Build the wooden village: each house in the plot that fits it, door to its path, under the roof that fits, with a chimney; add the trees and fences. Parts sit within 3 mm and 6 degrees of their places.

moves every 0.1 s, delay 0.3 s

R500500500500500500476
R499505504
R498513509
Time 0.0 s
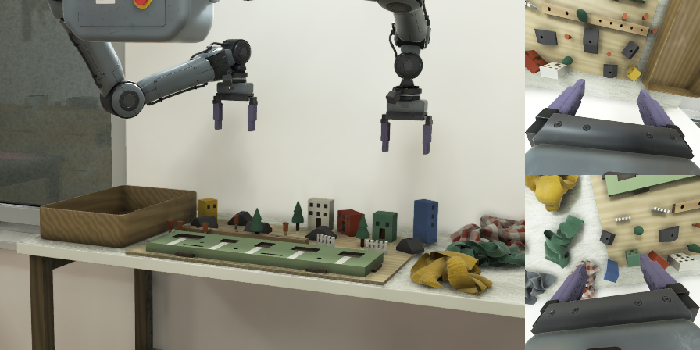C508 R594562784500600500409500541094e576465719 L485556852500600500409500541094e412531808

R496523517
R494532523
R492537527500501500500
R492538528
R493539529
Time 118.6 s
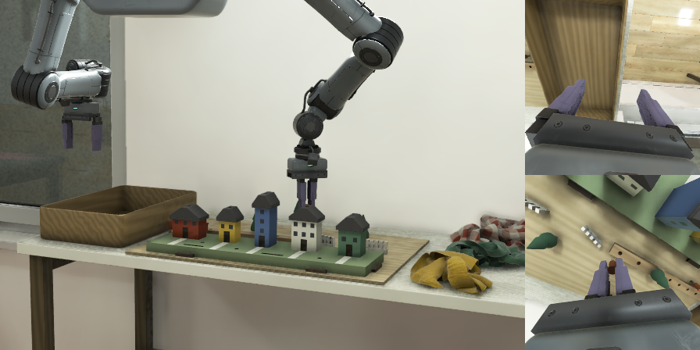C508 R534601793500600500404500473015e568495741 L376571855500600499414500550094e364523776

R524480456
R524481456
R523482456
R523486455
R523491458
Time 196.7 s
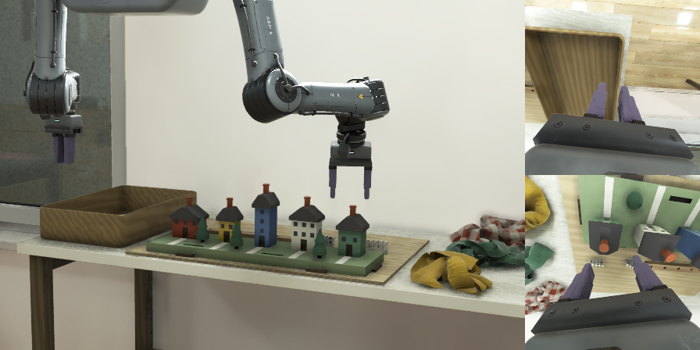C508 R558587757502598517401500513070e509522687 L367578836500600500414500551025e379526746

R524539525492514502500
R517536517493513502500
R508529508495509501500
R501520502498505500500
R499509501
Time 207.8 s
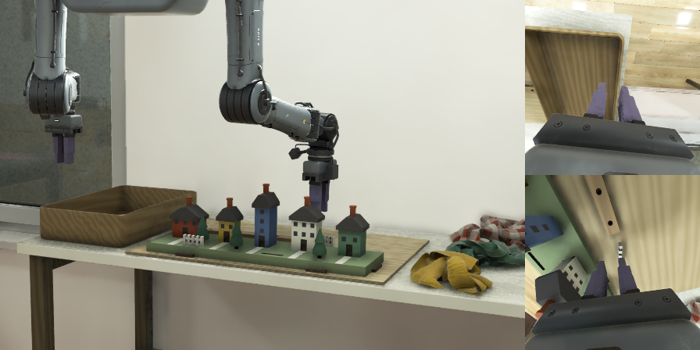C508 R541604787499600500560500580023e493526713 L367578836500600500414500551025e379526746

hold
hold
hold
hold
hold
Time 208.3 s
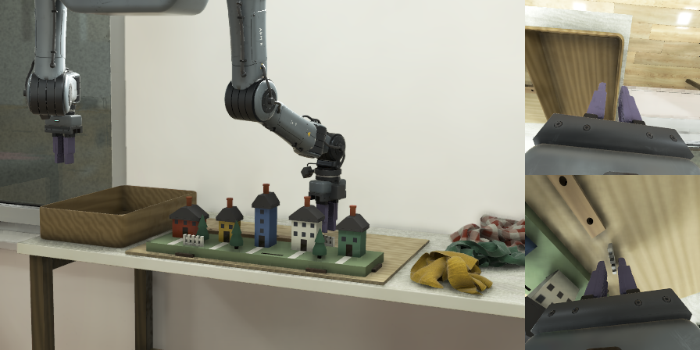C508 R545614788500600500571500571023e496526720 L367578836500600500414500551025e379526746

hold
R499512500
R498522501500501500477
R499519501
R500510501
R501504500
hold
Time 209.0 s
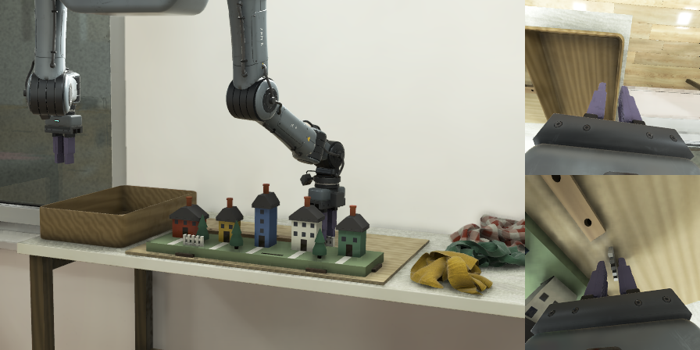C508 R545620788500600500571500570023e496526722 L367578836500600500414500551025e379526746

hold
hold
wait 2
R498489498e498502489
R496476496500498500500
R491466489500496500500
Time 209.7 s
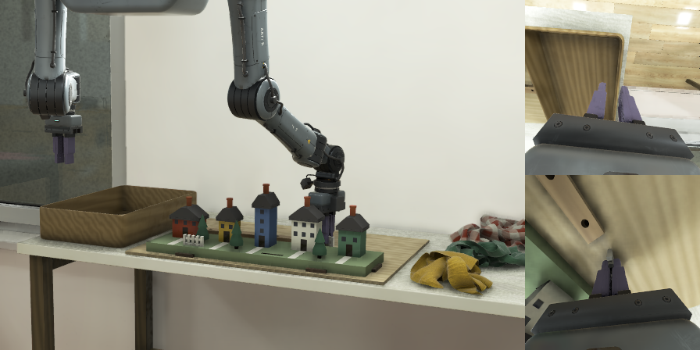C508 R545622788500600500571500570007e497525723 L367578836500600500414500551025e379526746

R486459483500495500500
R482456479500495500500
R482456477500494500500
R480457476499494501500
R479459474499494501500
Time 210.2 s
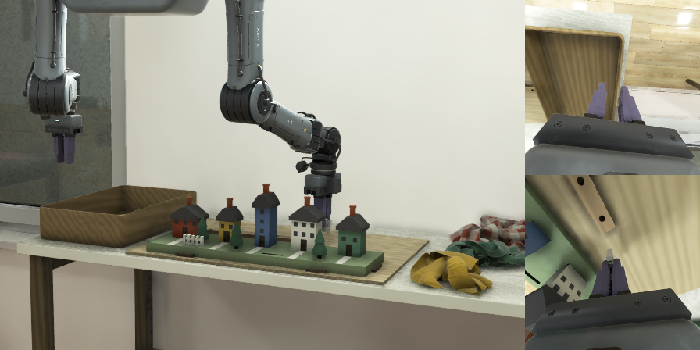C508 R541608784500600500568499573007e492527712 L367578836500600500414500551025e379526747

R476464471500494500500
R473470467500494500500
R470481463499494501500
R468494461499494501500
R470511463500494500500
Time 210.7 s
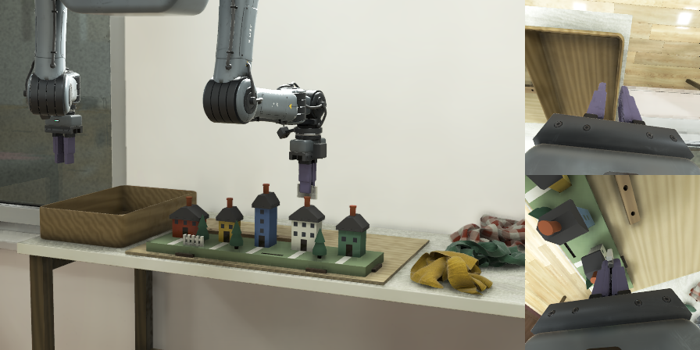C508 R530585770501600501559499580007e484524692 L367578836500600500414500551025e379526747

R473526467500494500500
R480539476500495500500
R486547484500495500500e493495495
R492550491500494500500e498501504
R496548495500494500500e502505509
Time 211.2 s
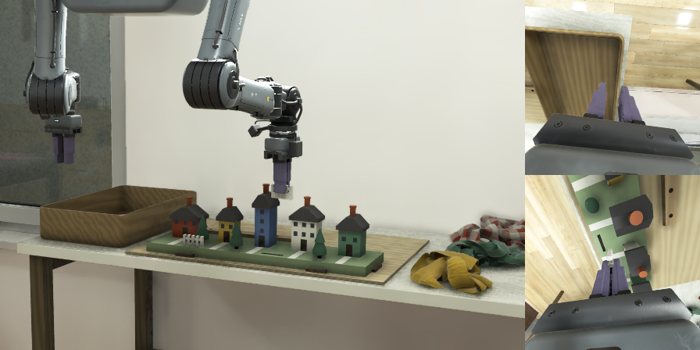C508 R513585751500600500550500587007e475515670 L367578836500600500414500551025e379526747

R498538498e503506510
R499525499500498500500e503505507
R501513500e502503504
Re501501501
R500500500
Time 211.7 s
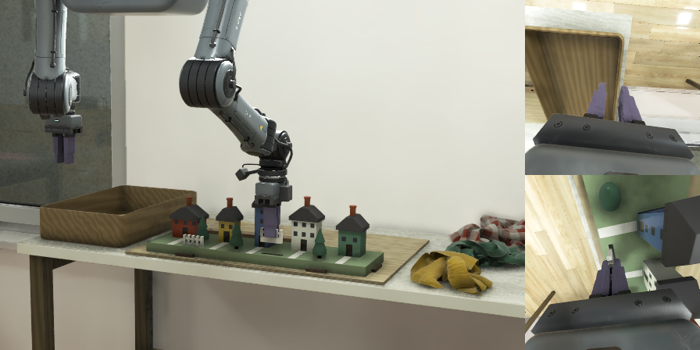C508 R509611746500600500542500591007e474516672 L367578836500600500414500551025e379526746

hold
R500500500
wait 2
R501501500502500498500
R501503500504500496500
R501503499504500495500
R500503500503500495500
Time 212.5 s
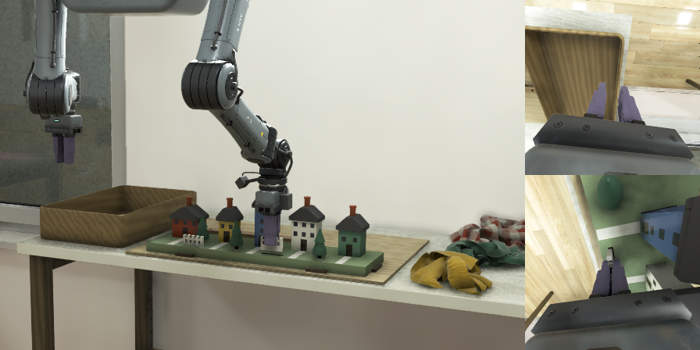C508 R509614746500600500541500591007e475517673 L367578836500600500414500551025e379526747

R500503500502500497500
R500504500
R498503499
R497502499500500501500
R498502499497500505500
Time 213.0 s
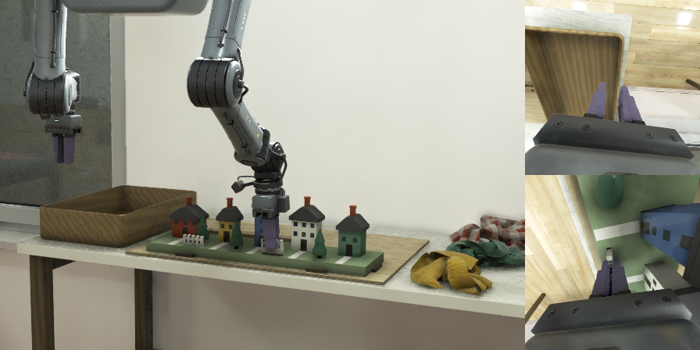C508 R509616746508600505540492591007e478515669 L367578836500600500414500551025e379526747

R499502500495500509500
R500504500496500506500
R500505500
R500504500
hold
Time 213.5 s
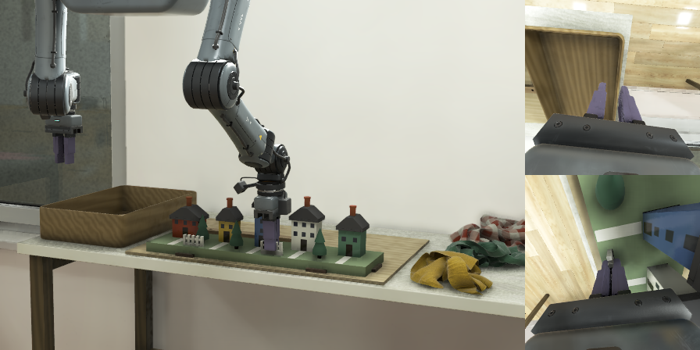C508 R509617746501600502541498591007e475517673 L367578836500600500414500551025e379526746

R500501500500500501500
hold
hold
R500501500500500500510
hold
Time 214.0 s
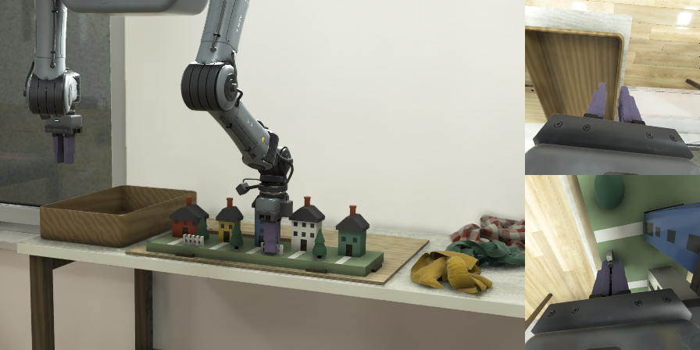C508 R509618746499600501541500591007e475517675 L367578836500600500414500551025e379526746

hold
hold
hold
hold
hold
hold
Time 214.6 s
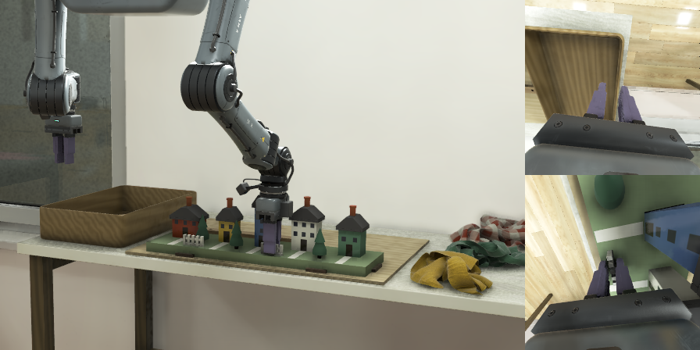C508 R509618746499600501541500591017e475518675 L367578836500600500414500551025e379526746

R500489500
R500477499500500500540
R498466493500500500540e495489481
R495459486500500500540
R493456482500500500540
R492458484500500500540
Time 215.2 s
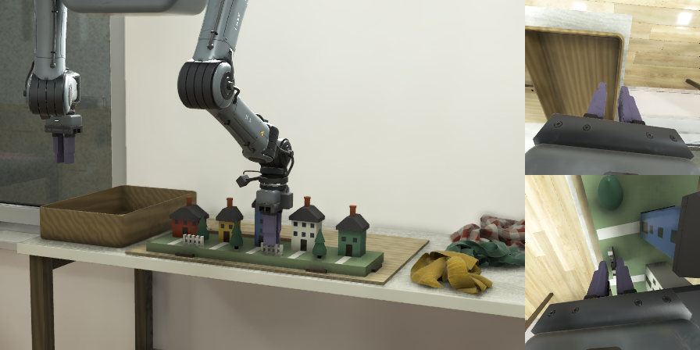C508 R509611745499600501541500591017e473516673 L367578836500600500414500551025e379526747

R494467488500500500539
R496477491
R498488495
hold
hold
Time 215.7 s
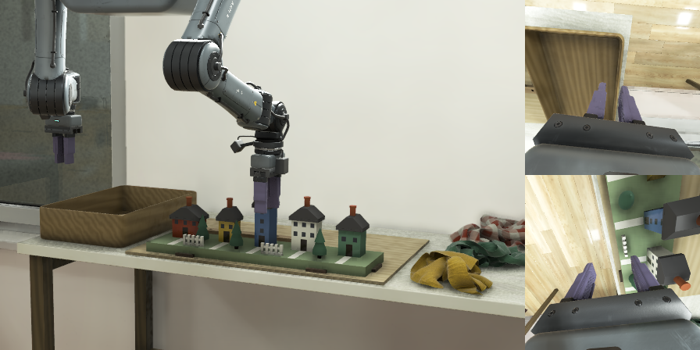C508 R505590737499600501541499591071e468507661 L367578836500600500414500551025e379526747

hold
hold
hold
hold
hold
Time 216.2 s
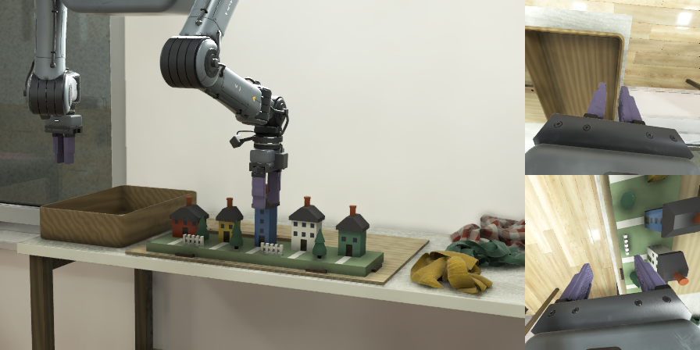C508 R505588737499600501541500591074e466505659 L367578836500600500414500551025e379526746

hold
hold
hold
hold
hold
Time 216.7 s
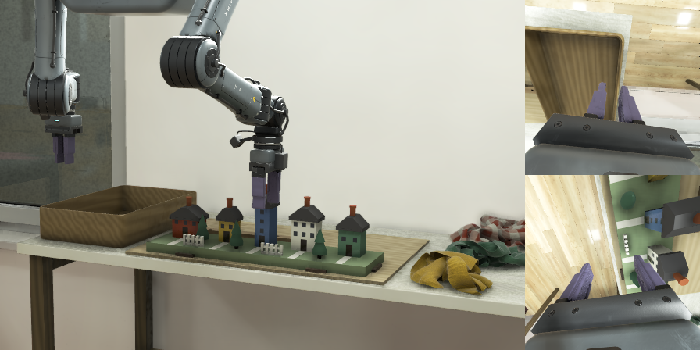C508 R505588737499600501541500591074e466505659 L367578836500600500414500551025e379526746

done
